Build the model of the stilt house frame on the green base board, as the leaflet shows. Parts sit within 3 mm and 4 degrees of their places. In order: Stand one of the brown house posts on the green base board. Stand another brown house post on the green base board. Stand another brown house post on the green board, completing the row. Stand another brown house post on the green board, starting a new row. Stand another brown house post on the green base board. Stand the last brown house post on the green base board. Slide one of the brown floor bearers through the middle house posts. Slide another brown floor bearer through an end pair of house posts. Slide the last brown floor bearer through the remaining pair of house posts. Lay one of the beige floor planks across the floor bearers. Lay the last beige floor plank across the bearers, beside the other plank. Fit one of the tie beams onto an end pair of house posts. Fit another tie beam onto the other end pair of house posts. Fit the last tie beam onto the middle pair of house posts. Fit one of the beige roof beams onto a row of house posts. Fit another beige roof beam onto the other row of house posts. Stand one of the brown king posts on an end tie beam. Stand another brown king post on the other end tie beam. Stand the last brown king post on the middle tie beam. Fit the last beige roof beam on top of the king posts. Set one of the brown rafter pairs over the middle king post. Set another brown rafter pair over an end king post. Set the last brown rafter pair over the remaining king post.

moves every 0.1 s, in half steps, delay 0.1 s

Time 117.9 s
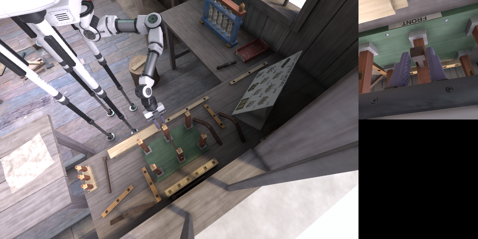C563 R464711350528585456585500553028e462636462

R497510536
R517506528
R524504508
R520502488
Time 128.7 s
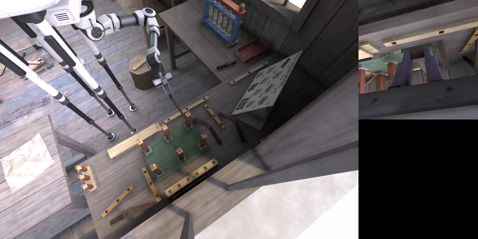C563 R476711400535575445585500553021e442664522

hold
hold
R500500500
hold
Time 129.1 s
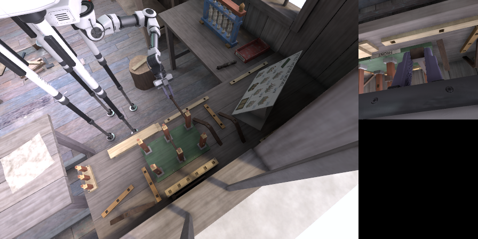C563 R477711399535575445585500553021e443664521

hold
R508502486500500500509
R517500472
R523500460e527496462
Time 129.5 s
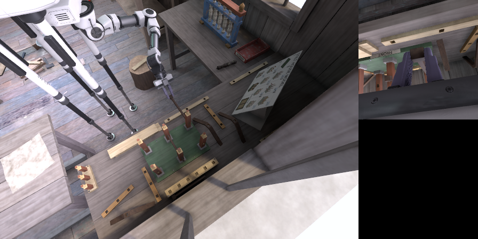C563 R478711398535576445585500553021e445665518

R529498455e529496457
R533498449498500498509e529498451
R537498443
R539496439498500500509
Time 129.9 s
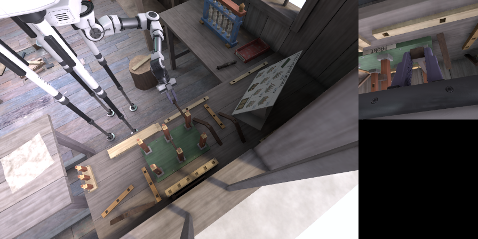C563 R484711388535575444585500553022e451664508

R539496441
R533498447
R527498456e519492454
R516498474
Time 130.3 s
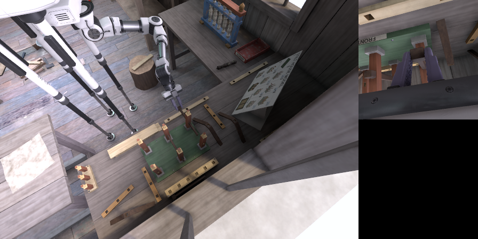C563 R492711375534576444585501553022e456663497

R508498492500500498510
R502498500500500498506
hold
hold
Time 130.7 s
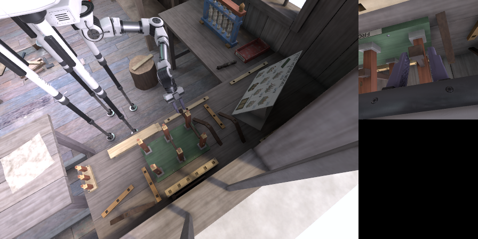C563 R493710374535575444585500553032e456663495

hold
hold
hold
hold
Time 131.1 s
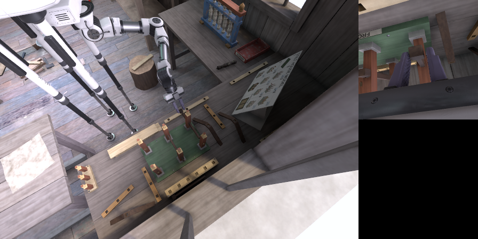C563 R493711374535575444585500553028e456663495

hold
hold
hold
hold
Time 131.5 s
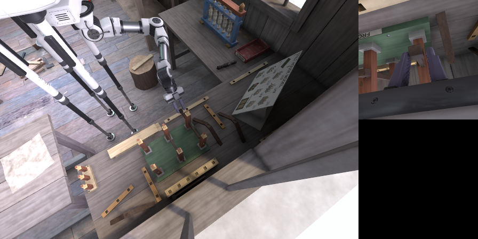C563 R493711374535575444585500553028e456663495

R496504502502500502500
R494506504
hold
hold
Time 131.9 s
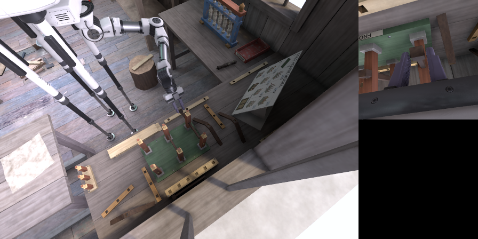C563 R492711374534576445585500553028e456663496

hold
R500502500500500500472
hold
hold
hold
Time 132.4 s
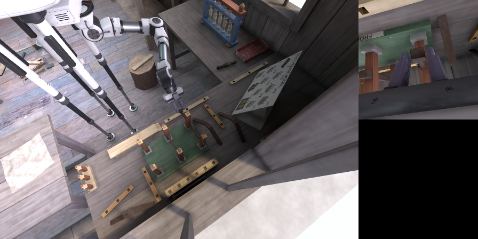C563 R492712375534576445585500553027e456663496

hold
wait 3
R502500498
R502500492
R504500488500498500500
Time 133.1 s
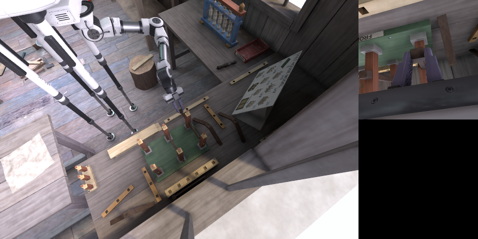C563 R492712374534576445585500553021e456663495

R504500488
R506498490
R506498490
R506498490
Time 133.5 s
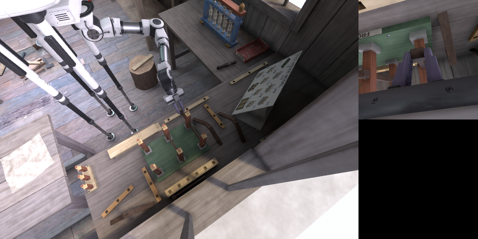C563 R493711372534576445584500554021e457663493

R506500490
R506500490
R506500488
R508498488
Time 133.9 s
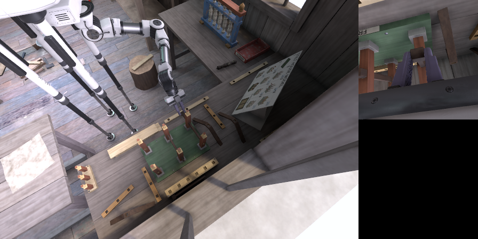C563 R495712370534576445584500553021e457663490

R508498490
R504500492498500500510
R502500496498500498507
hold
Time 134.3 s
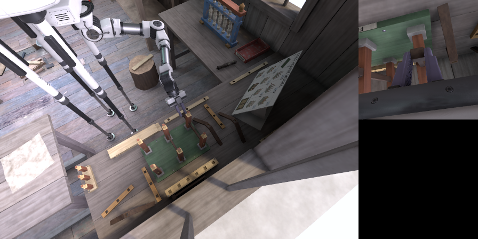C563 R496711368534576445584501554021e458663489

hold
R500500500500500500500
hold
R500500500
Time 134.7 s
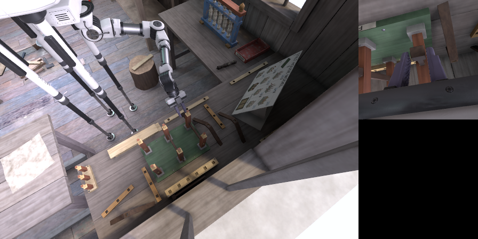C563 R496711368535576445584500553028e458663489

hold
hold
hold
R492504516
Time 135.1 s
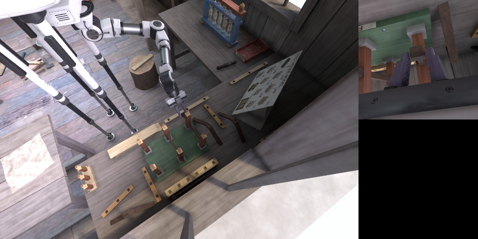C563 R496711368535576445584500553028e458663489

R483508530e491502532
R489508538e489500538
R501506536
R514506520
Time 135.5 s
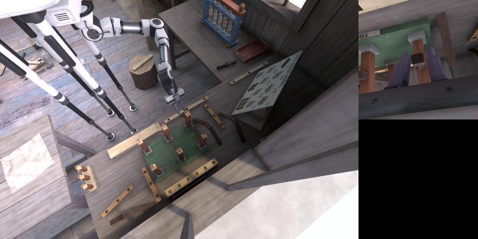C563 R494713375535576445584500554028e456664495

R520504500
R522500486
R518498480
R516498476
